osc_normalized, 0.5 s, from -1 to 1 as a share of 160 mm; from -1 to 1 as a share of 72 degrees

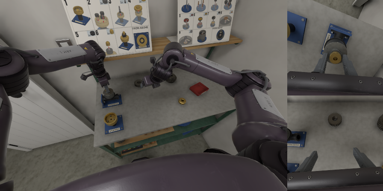R 547 -142 1071, 52 10 -85, 17 -98 0, 92. L 624 137 1010, 0 0 -100, 95 31 0, 38. Base. Head -12 51. Camera 132 -17 1496, 61 -13 -78, -21 -98 0

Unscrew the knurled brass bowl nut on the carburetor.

[0.000, 0.000, 0.000, 0.000, 0.000, 0.000, -0.67, 0.001, 0.003, -0.001, 0.000, 0.003, -0.230, 0.71, 0.000, 0.000, 0.000, 0.000, 0.000]
